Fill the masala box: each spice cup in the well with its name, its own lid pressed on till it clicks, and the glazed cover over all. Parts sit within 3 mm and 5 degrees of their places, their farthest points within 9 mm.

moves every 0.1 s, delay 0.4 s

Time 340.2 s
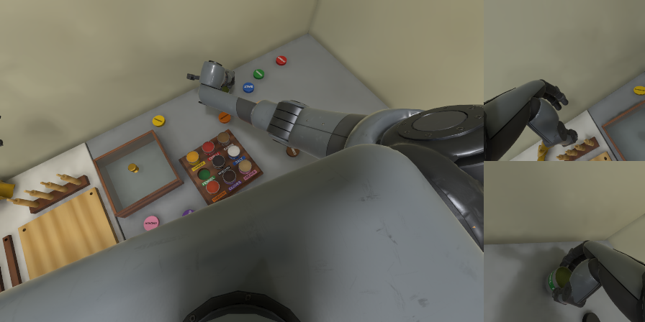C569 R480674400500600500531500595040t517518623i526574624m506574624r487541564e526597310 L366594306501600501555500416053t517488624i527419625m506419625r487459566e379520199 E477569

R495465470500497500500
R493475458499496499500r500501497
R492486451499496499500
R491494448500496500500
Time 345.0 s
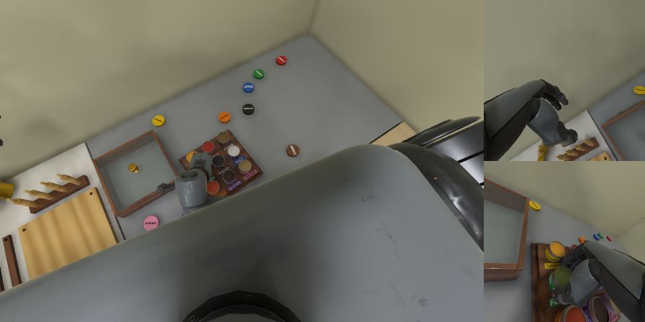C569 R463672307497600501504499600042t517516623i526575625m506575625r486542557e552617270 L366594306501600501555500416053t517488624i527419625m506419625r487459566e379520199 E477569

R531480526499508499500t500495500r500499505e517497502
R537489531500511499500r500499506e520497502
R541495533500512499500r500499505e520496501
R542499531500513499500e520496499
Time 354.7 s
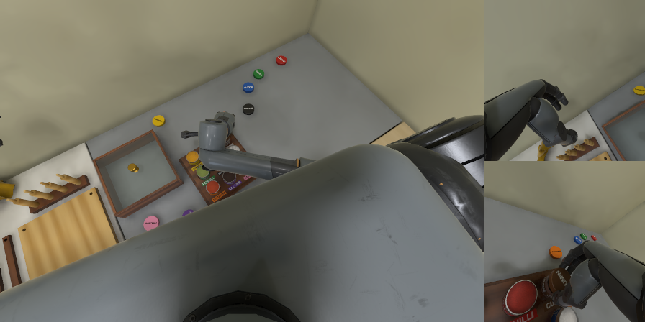C569 R481666342501600502519498598043t515512623i526572625m506571625r486543557e559614282 L366594306501600501555500416053t517488624i527419625m506419625r487459566e379520199 E477569

R501507500
R501508499
R501510499
R501510500
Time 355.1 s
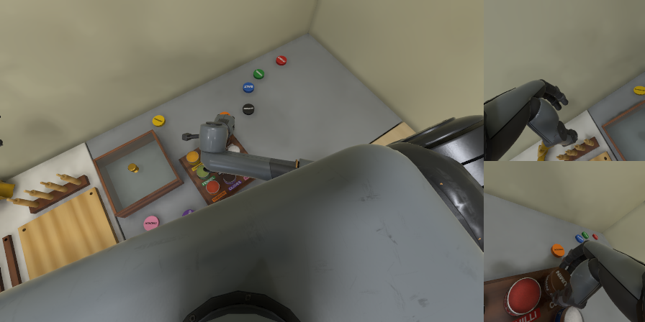C569 R481669342501600502519498598043t515512624i526571625m506571625r486543556e559614282 L366594306501600501555500416053t517488624i527419625m506419625r487459566e379520199 E477569

hold
hold
R501506500t504530494i499485496m500485495
R501503500t501511499i500495499m500495499e502499502
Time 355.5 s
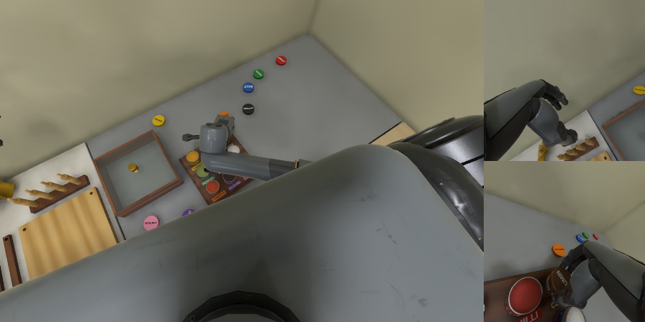C569 R481670343500600503519497598043t514512623i526571625m506571625r486543556e558614282 L366594306501600501555500416053t517488624i527419625m506419625r487459566e379520200 E477569

R501502500t500499500i500501500m500501500e502499502
R501500500t500499500e501499501
R501499499t500499500i500502500m500502500
R501498499t500499500i500502500m500502500
R502491501t500497500i501506500m500506500r500500501
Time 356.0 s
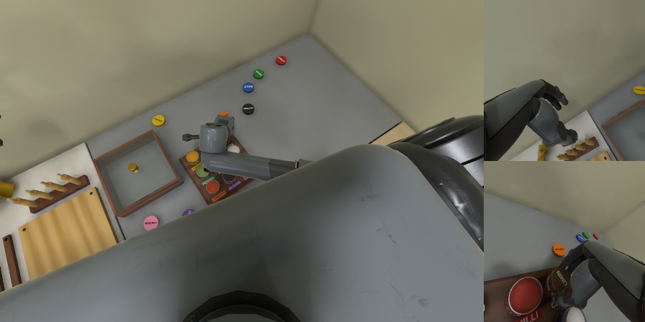C569 R481670343500600503519497598044t514511623i526571625m506571625r486543556e558614283 L366594306501600501555500416053t517488624i527419625m506419625r487459566e379520200 E477569

R504483505t501494500i501512500m500512500r500499505
R509479515t502498500i501510500m500510500
R516479527t502502500m500506499r500499505
R522485536r500499505
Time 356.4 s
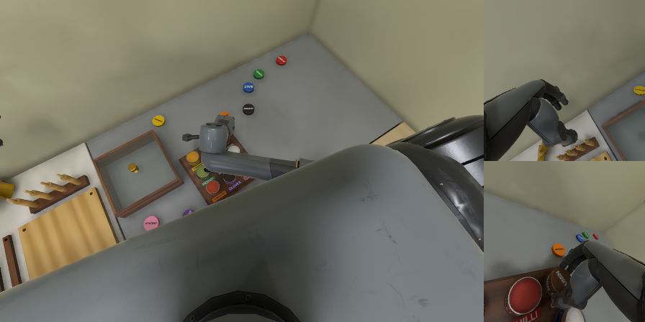C569 R481669342501600502519498598049t514509623i526574625m506574625r486543556e559614282 L366594306501600501555500416053t517488624i527419625m506419625r487459566e379520199 E477569

R525492541r500499505e513491517
R527497544i500499500r500499504e513490518
R527500543e511490516
R526505542e508491515
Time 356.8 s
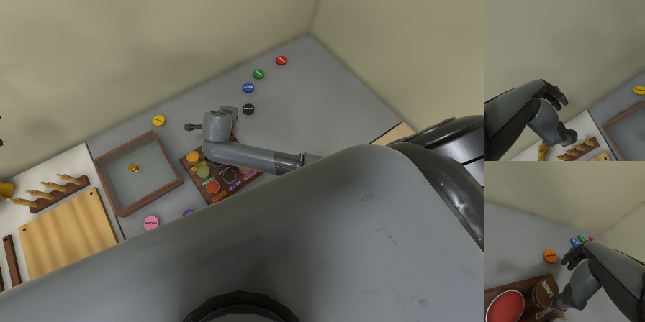C569 R486660351501600502519498598062t516507623i527585625m506584625r487542562e563612286 L366594306501600501555500416053t517488624i527419625m506419625r487459566e379520200 E477569

R525510539e506492513
R519516530
R513521521
R507520511
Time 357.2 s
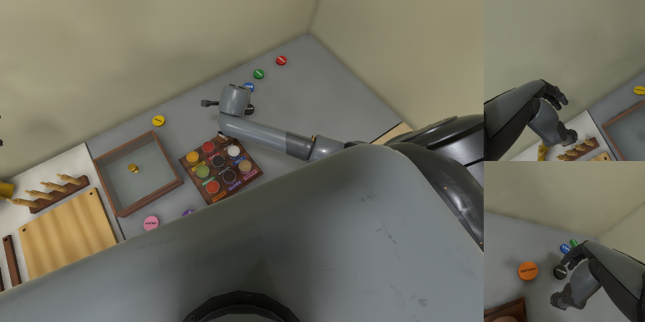C569 R498659369501600502519498598060t516508623i527584625m506585624r487540567e567608293 L366594306501600501555500416053t517488624i527419625m506419625r487459566e379520199 E477569

R502516504
R500511500
R500507499
R500504499
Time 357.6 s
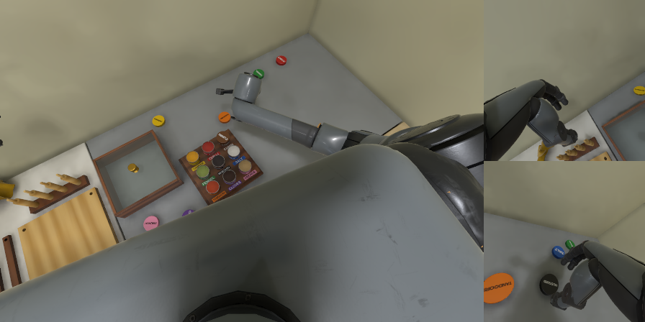C569 R505667381501600502519498598060t516508623i527584625m506585624r487540567e567606296 L366594306501600501555500416053t517488624i527419625m506419625r487459566e379520199 E477569

R500502500
hold
hold
hold
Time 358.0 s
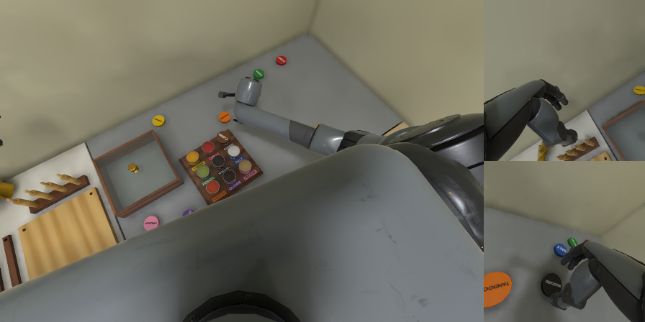C569 R506671382501600502519497598060t516508623i527584625m506585624r487540567e566607296 L366594306501600501555500416053t517488624i527419625m506419625r487459566e379520199 E477569

R500513499
R500524499t501503500i500498499m500497500
R500522500t501506500i500496499m500495500
R500514501i500495500
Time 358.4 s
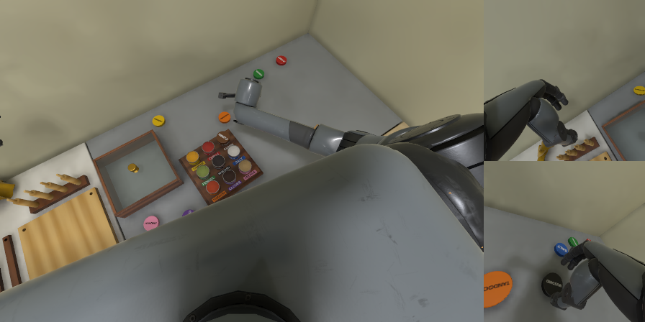C569 R506671382501600502519497598060t516508623i527584625m506585624r487540567e566607296 L366594306501600501555500416053t517488624i527419625m506419625r487459566e379520199 E477569

R500509500t500505500i499495500m500495500
R500506499t500504500i500495500m500495500
Rt500504500i500495500m500495500
Rt500499500i500499500m500499500
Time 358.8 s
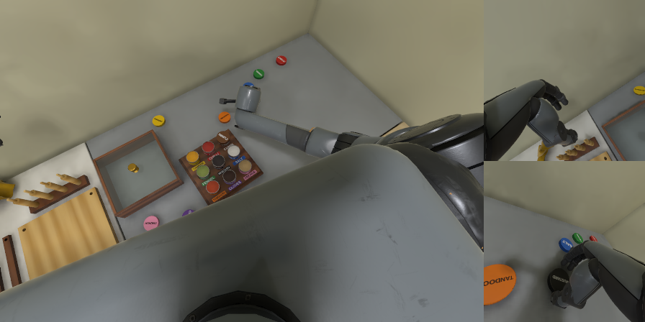C569 R506680382501600502519497598051t517513623i527581624m506581624r487540567e563608296 L366594306501600501555500416053t517488624i527419625m506419625r487459566e379520199 E477569

Rt500504500i500499500m500499500
Rt500509499i500496499m500497499r500500497
Rt501513498i500494499m500494498
R501501500500500500500r500500497
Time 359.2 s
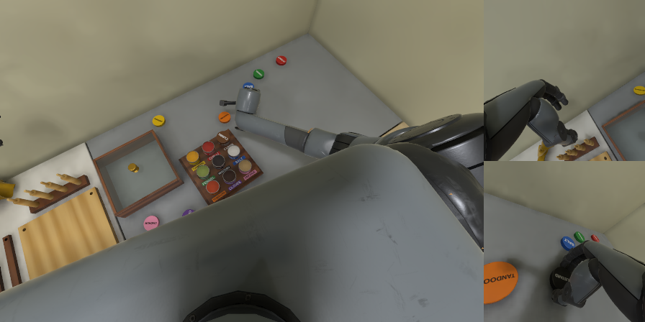C569 R505681382501600502519497598046t517515623i526577625m506577625r487540567e562608296 L366594306501600501555500416053t517488624i527419625m506419625r487459566e379520200 E477569

R501500500t501514499i500494500m500494499r500500497
R501498501r500500497
R501496501i499493499m500493499r500500497
R500488500t501513498r500500497
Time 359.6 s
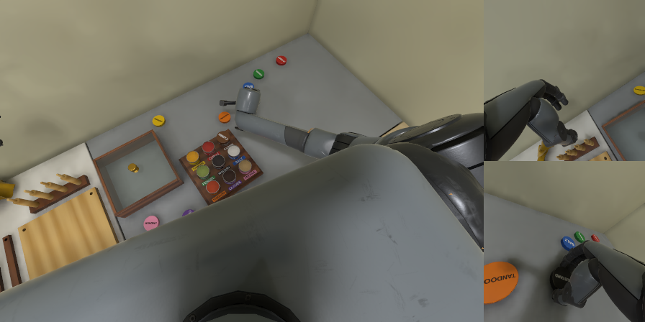C569 R505681382501600502519498598044t517516623i526576624m506577624r487540564e562608296 L366594306501600501555500416053t517488624i527419625m506419625r487459566e379520200 E477569

R500477499e510496502
R499464497r500501497e514494502
R498455493500499500500e515495500
R493455482500498500500e513498495
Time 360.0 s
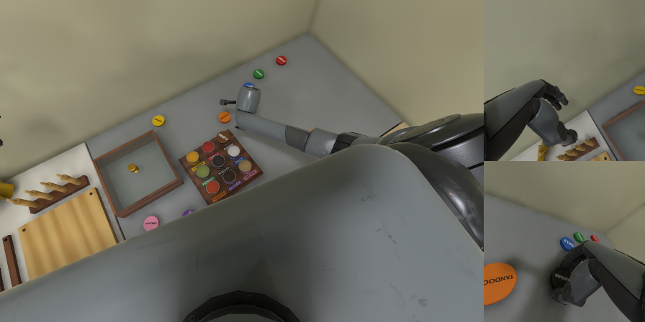C569 R506679382501600502519498598044t516516624i526576625m506577624r487540560e563608295 L366594306501600501555500416053t517488624i527419625m506419625r487459566e379520199 E477569

R487461470r500501499e509502491
R482474458499498500500e504505487
R478487451e500508483
R477496448500498499500e497509481
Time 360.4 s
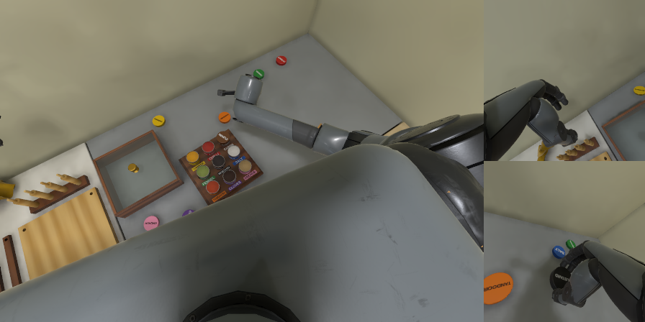C569 R505663379501600503518497598044t516516624i526576624m506576624r487541558e568606296 L366594306501600501555500416053t517488624i527419625m506419625r487459566e379520199 E477569

R477499448500498499500e495509481
R477500448500498500500e494509481
R477501448500498500500e492509482
R477501448499498500500e490508482
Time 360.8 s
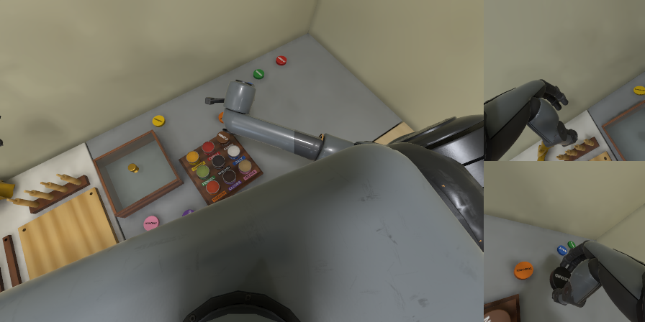C569 R495654358501600503515497599044t516516624i526576624m506576624r487542557e570609288 L366594306501600501555500416053t517488624i527419625m506419625r487459566e379520199 E477569

R477501450499498500500e489507483
R480503455
R484504462500499500500
R489507473
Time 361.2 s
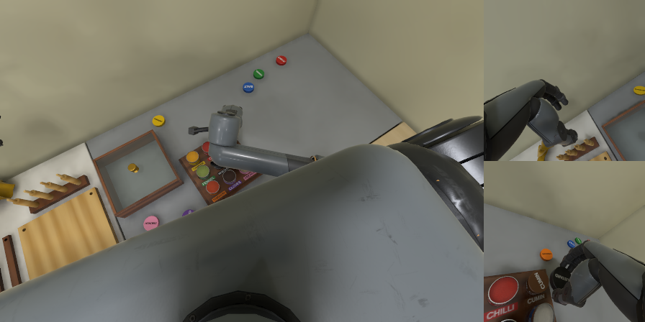C569 R485654335500600503512497599044t516516624i526576624m506576624r487542557e567613280 L366594306501600501555500416053t517488624i527419625m506419625r487459566e379520199 E477569

R493510484
R497511493
R499510499
R500508500
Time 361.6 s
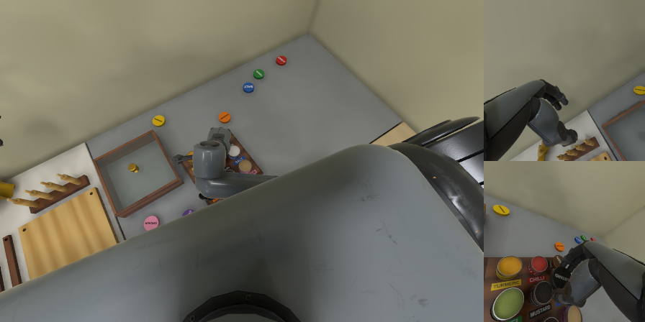C569 R478656319500600503511497599044t516516624i526576624m506576624r487542557e563615274 L366594306501600501555500416053t517488624i527419625m506419625r487459566e379520200 E477569

R500505500
R501503500
R501502500
hold
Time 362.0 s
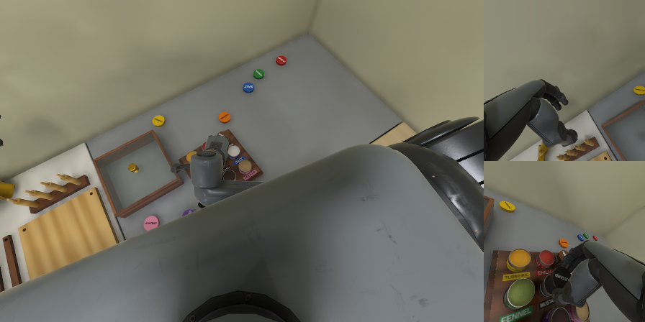C569 R477660317500600503511497599044t516516624i526576624m506576624r487542557e562615273 L366594306501600501555500416053t517488624i527419625m506419625r487459566e379520199 E477569

hold
hold
R500505501t502523495i499489498m500489497
R500510501t504535490i499483497m500484495
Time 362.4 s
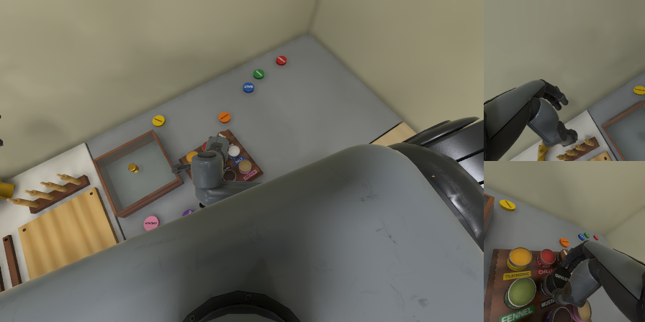C569 R477661317500600502511498599044t516516624i526576624m506576624r487542557e562615272 L366594306501600501555500416053t517488624i527419625m506419625r487459566e379520199 E477569

R499512500t504536489i499482496m500483494
R500511500t504537489i498480496m500481494r500501500
R500509500
R500508500
R500507500e501500504
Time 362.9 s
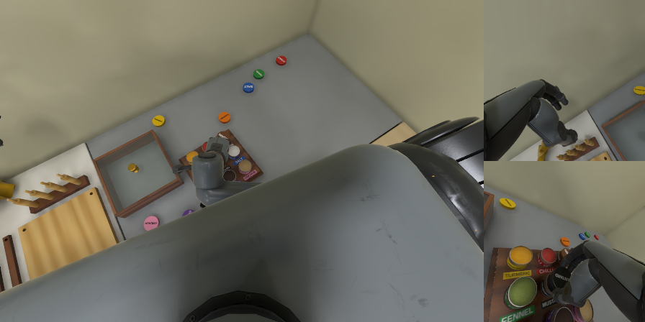C569 R477664317500600502511498599043t517517623i526576624m506576624r487542557e562615272 L366594306501600501555500416053t517488624i527419625m506419625r487459566e379520199 E477569

R501507500
R501507500
R500508500
R500509500
